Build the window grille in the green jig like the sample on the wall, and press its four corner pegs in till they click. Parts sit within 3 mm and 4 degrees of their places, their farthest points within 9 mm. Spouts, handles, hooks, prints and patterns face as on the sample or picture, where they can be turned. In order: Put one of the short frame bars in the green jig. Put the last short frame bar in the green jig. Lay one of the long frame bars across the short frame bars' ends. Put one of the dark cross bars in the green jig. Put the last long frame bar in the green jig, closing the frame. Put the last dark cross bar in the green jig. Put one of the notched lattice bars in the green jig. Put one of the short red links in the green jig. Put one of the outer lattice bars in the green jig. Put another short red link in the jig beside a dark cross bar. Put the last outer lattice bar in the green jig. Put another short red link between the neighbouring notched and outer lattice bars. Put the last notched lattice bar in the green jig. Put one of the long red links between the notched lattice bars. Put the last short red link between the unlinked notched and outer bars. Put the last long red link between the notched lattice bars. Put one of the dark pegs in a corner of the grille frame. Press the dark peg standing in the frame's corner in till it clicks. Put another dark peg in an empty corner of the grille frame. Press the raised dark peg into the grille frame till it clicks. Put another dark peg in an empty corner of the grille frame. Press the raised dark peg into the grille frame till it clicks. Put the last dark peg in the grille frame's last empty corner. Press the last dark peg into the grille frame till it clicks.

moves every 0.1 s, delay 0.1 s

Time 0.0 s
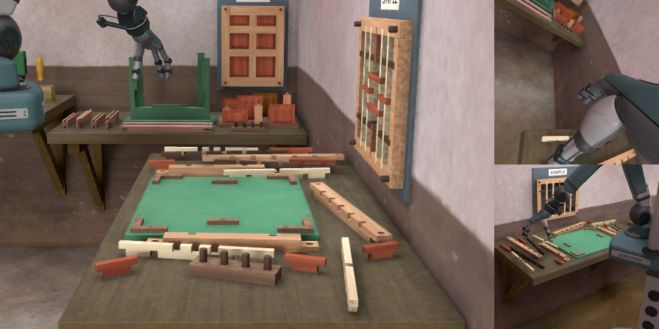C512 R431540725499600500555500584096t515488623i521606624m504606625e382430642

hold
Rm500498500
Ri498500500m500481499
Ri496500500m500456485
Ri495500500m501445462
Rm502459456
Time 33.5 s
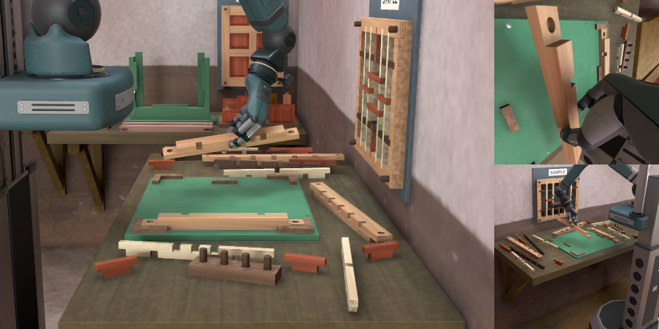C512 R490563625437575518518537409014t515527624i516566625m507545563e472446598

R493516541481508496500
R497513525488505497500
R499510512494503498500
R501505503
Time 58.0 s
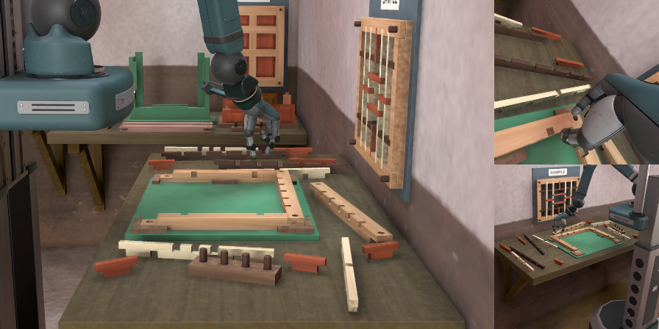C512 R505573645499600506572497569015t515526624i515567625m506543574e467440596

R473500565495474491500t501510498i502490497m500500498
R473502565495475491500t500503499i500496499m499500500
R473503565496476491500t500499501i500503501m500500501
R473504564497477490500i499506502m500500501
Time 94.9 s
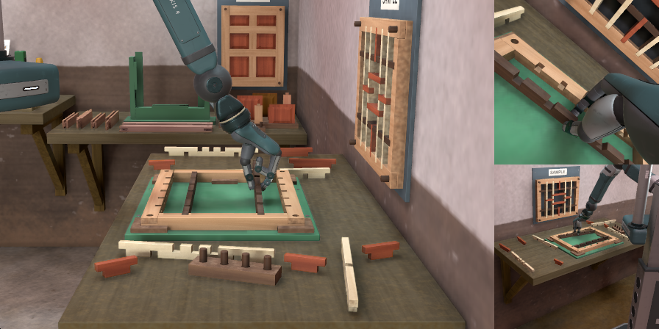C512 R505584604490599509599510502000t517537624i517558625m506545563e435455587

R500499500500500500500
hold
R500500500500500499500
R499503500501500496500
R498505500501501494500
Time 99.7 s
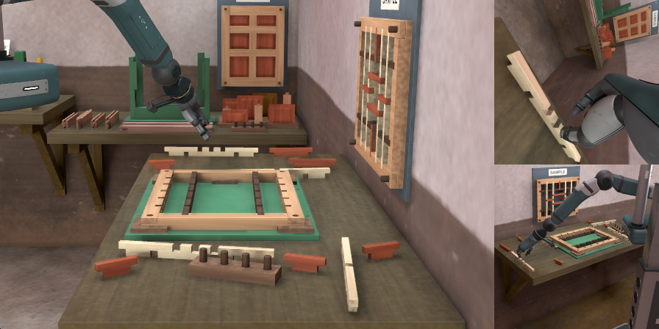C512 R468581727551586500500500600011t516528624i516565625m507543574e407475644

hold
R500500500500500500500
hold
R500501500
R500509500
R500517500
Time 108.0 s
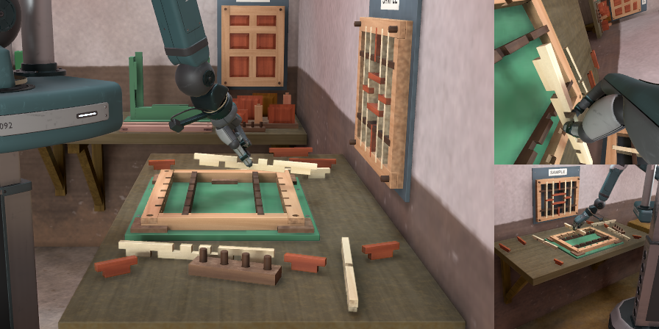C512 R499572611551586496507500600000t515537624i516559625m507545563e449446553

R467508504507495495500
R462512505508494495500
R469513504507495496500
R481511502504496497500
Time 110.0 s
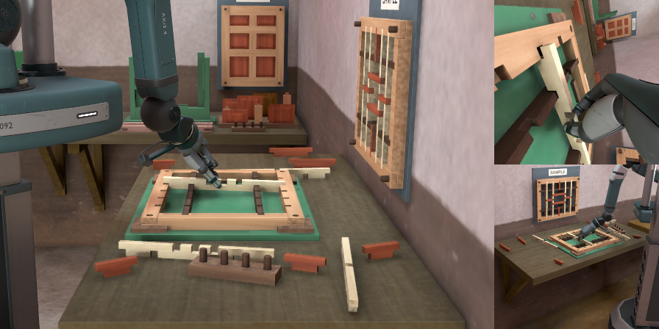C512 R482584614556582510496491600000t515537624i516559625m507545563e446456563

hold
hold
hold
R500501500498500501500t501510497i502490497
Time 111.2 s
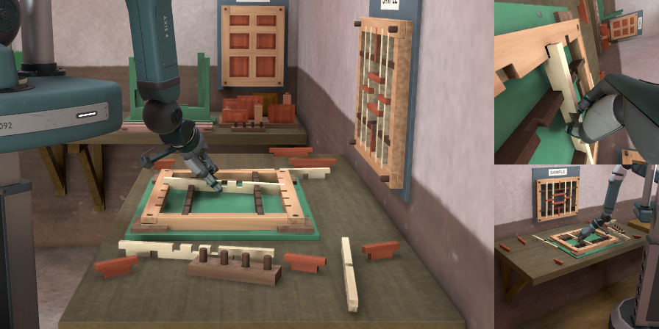C512 R482587614555583507495494600000t513537624i516559625m507545563e447457563

R500503500
hold
hold
R499497501t503508497i501492497
R499493502t501503499i500497499
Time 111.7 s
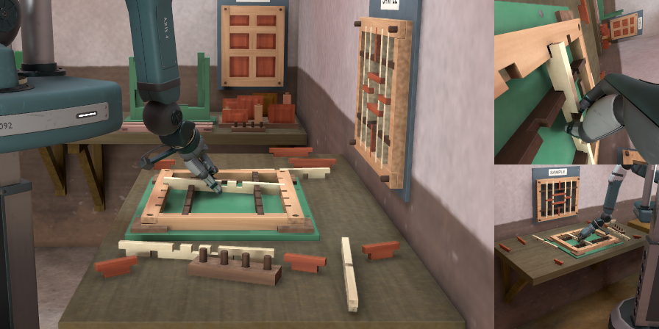C512 R482588614555583507495494600000t514537624i516559625m507545563e447458564

R499491502t500499500i500501500
R499492501t501502500i499500500m499499512
Rt502509497i501494498m499499510
R500499500t502515495i502488496m500500504
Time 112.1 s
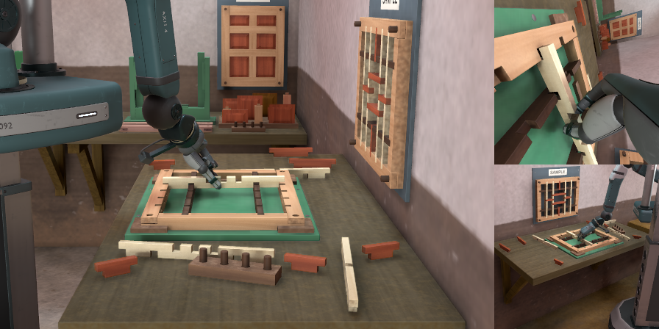C512 R482585614555583507495494600002t514535624i516560625m506543568e446455563

Rt502517494i502486495m500500497
hold
Rm500500497
Ri502488496m500500497
R500502499m500500497
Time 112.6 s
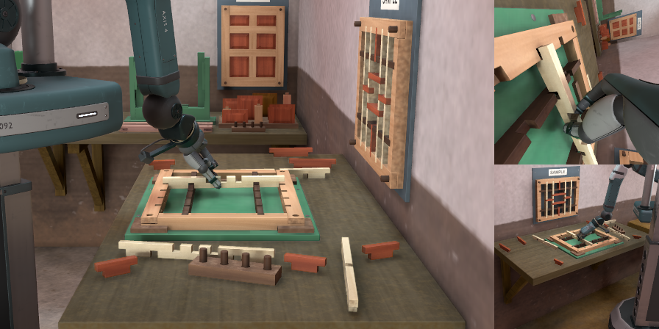C512 R482585614555583507495494600000t515536624i516558624m506543568e446455563

R500504498
R500504497t502515495m500501497
R500502498
R500502501
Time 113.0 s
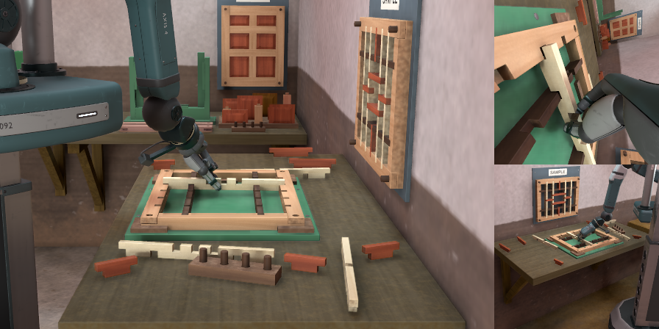C512 R482586614555583507495494600000t515537624i516558625m506544565e446456563

R500502504
R499502503
R499502500
R500504499
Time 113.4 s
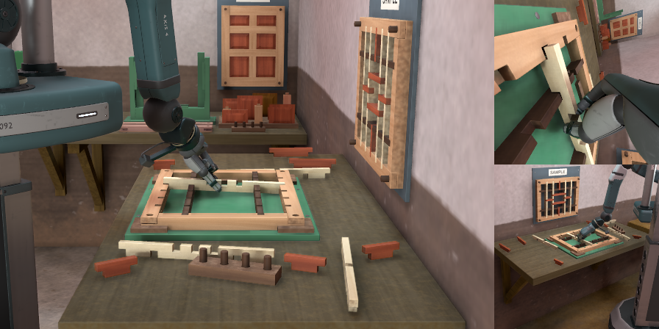C512 R482587615555583507495494600000t514536624i516557625m507545563e446457563

R500505500
R500505500
R500504500
hold
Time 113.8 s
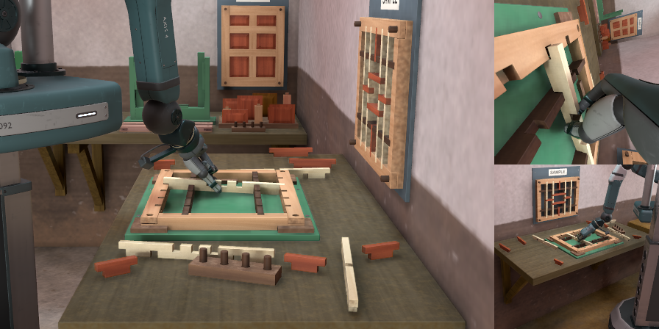C512 R482588614555583508495494600000t513536624i516558625m507545563e447458564

hold
R500498501t502508498i501494498
R500493501t500499500i500499500
R500492501t500498500i500502500
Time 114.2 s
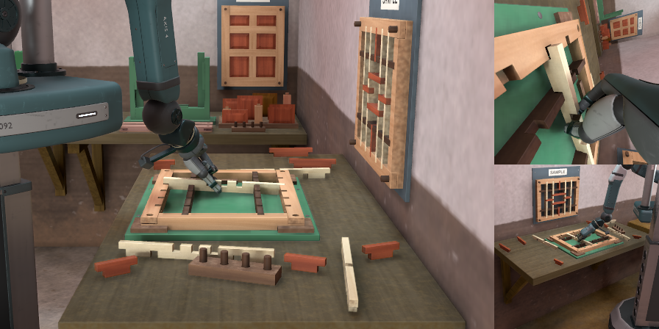C512 R482587614555583507495495600001t514536624i516558625m507545563e447458564

R500492500t502503500i500499500m500499511
R500496500t502511497i501493498m500499509
Rt503516495i502487496m500500504
Rt502517494i502486495m500500497
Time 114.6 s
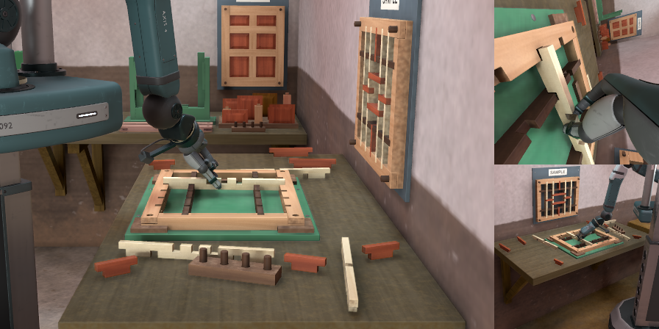C512 R482585615555583507495494600000t515535625i516558625m507543571e446455563

Rt502517494
Rm500500497
Rm500500497
R500502500m500500497
R500504500
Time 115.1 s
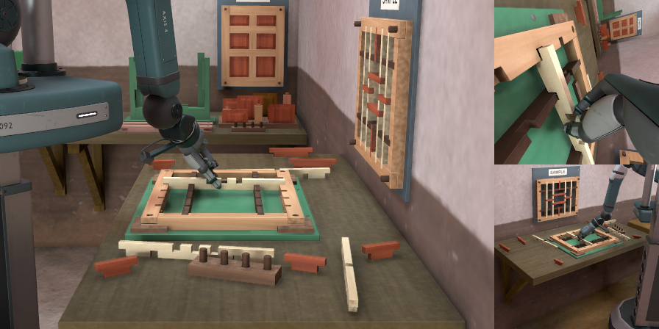C512 R482585615555583507495494600000t515536624i516557625m507544567e446455563

R500504498m500501497
R500504497
R500502500
R500502504
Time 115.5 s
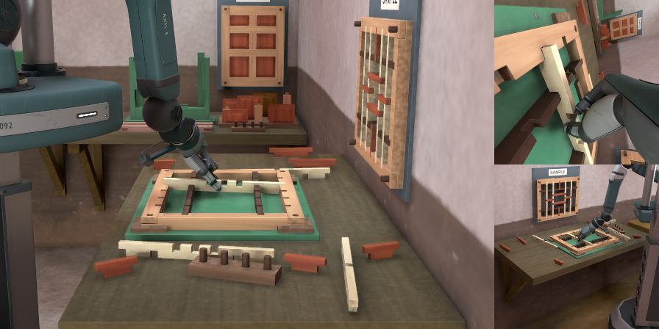C512 R482586614555583507495494600000t515537624i516558625m507544564e446456563

R500502503
R500503500
R500505499
R500506500
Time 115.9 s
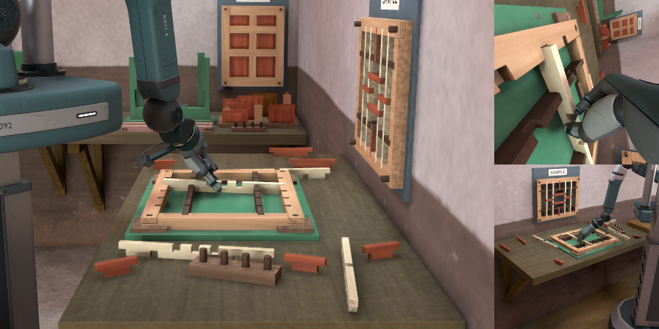C512 R482587615555583507495494600000t514536624i516557625m507545563e446457563

hold
hold
R500500500t501512496i502490496
R500499500t500504499i500496499
R500498500t500499500i500501500
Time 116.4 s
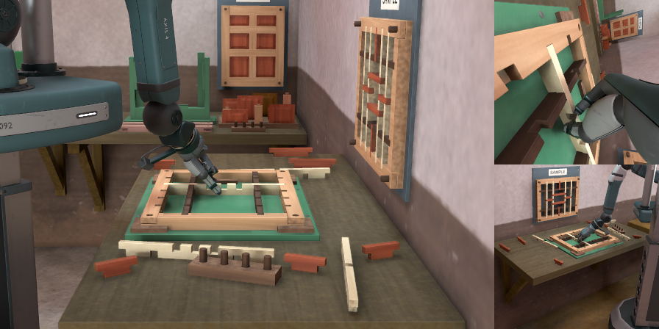C512 R482588615555583507495494600000t514536624i516558625m507545563e447458564

R500497500t500497500i500503500
R500496500t500495500i499505500
R500495500t500493500i499507500m500501503
R500492500t501495500i500504500m500499504
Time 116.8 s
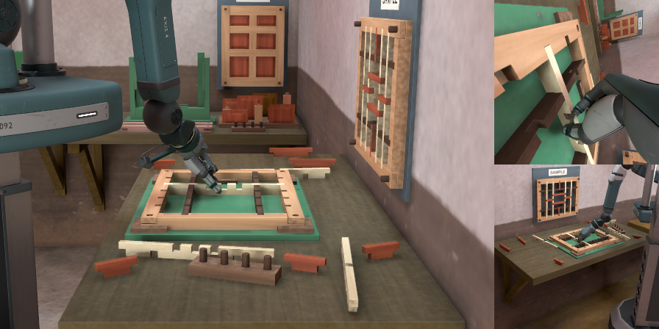C512 R482587615555583507495494600005t514533624i516561625m507545563e447457563

R500488499i500502500m500499508
R502483493499501500500
R505479485499502500500
R511480473500505500500m499500502
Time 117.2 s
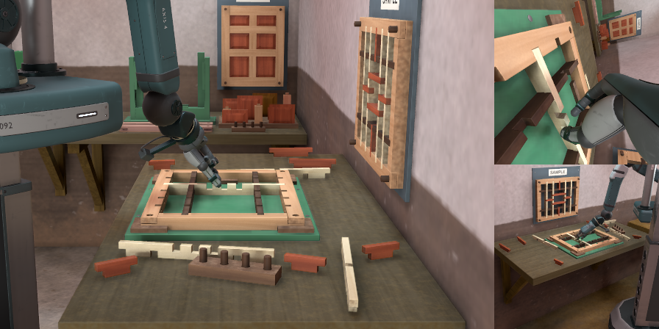C512 R482582614555583507495495600011t515528624i515565625m507543570e446453561

R517483460500508500500t500499500i500502500m499500502
R522488448499510500500m500500502
R525493440499512500500t500499500i500501500m500500502
R526496437499513500500
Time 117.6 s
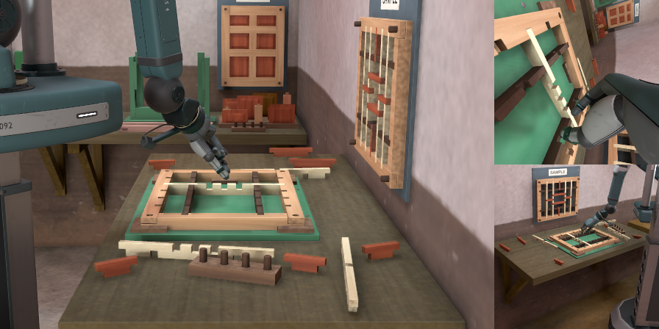C512 R489575598555583501505495600012t515528624i515567625m506543573e449445553

R527497436499514500500
R528498435498515500500
R529498435498516500500
R528500435499516500500
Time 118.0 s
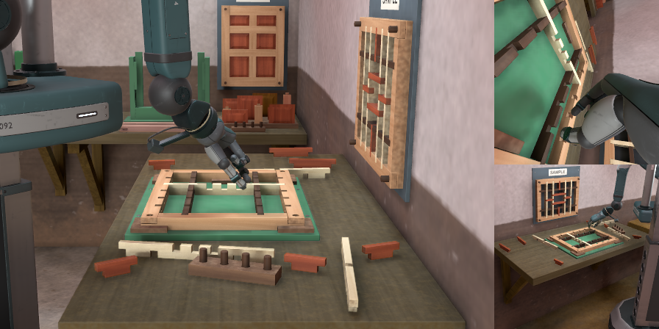C512 R499574573554583489525497597013t515527624i515567625m506543574e457441541

R528502435499516500500
R528504435498516500500
R528505434498517500500
R527506435499517500500
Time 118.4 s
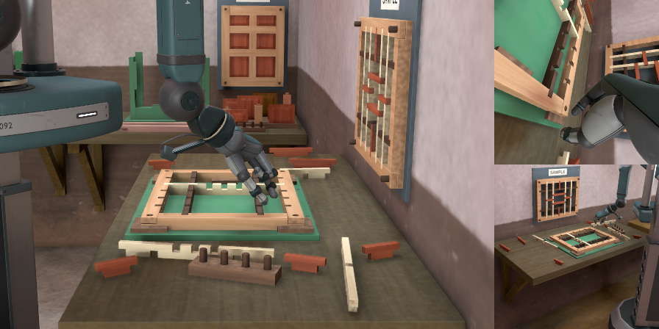C512 R510574547550583476546498589013t515527624i515567625m506543574e465441528

R526508437499516500500
R523510446498513500500
R518512457499510500500
R512511472499507500500
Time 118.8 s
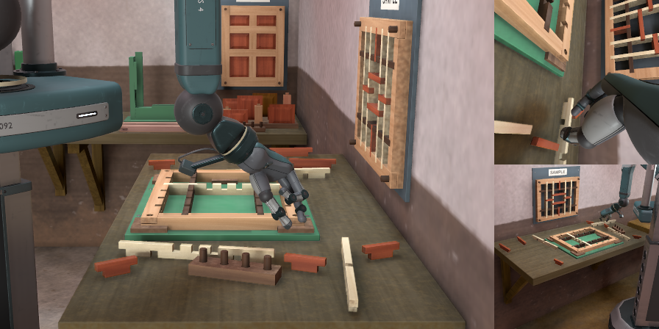C512 R520577522543583465565499576013t515527624i515567625m506543574e472444515

R506509484
R502505493
R501502497
R501500499500500500500
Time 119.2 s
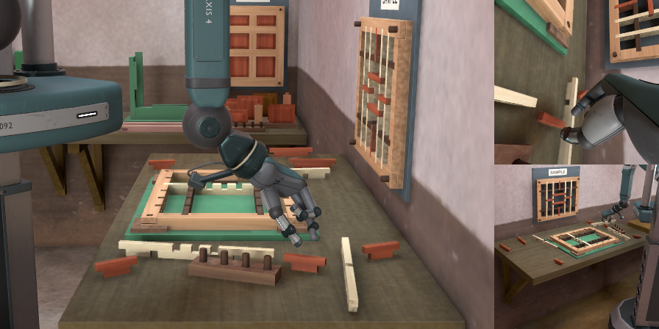C512 R523581515540583461569500572013t515527624i515567625m506543574e476448510

hold
R500501500
R499508499
R499515499501501500500
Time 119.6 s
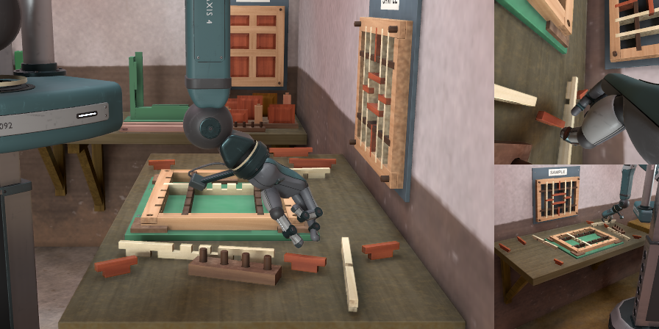C512 R524581514540583461569500572013t515527624i515567625m506543574e476448510

R500517499
R500515500t500505500i500496500
R499510500
R499505500t500505500i500496500
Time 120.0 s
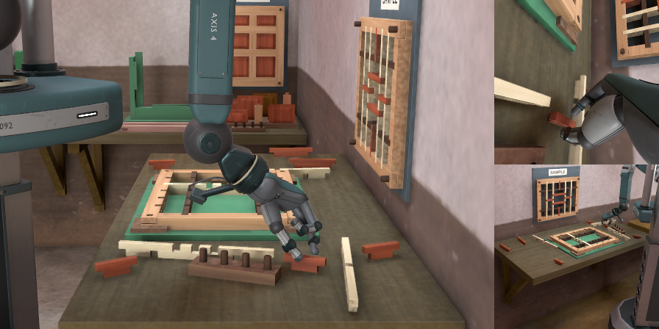C512 R524588514540583461570500571012t515528624i515566625m506543574e480454511

R500502500t500504500i500495500
R500501500t500504500
R500501500t500504500i500495500
R500501500t500504500i501495500
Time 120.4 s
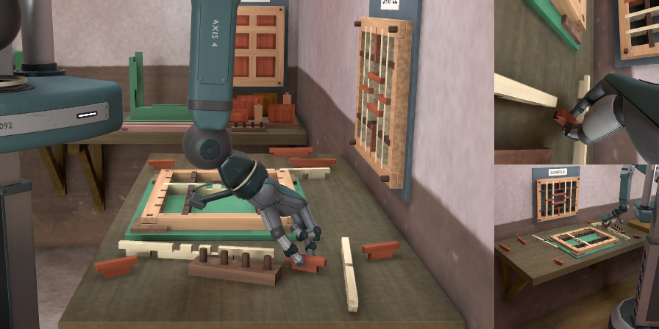C512 R523589514540583461570500571003t515534624i516561626m506543574e481455511

Rt501503499i501496499
R500499500t501508497i501492497m500500498
R500495500t502512495i502488495m500500497
R500492500t501512496m500500497
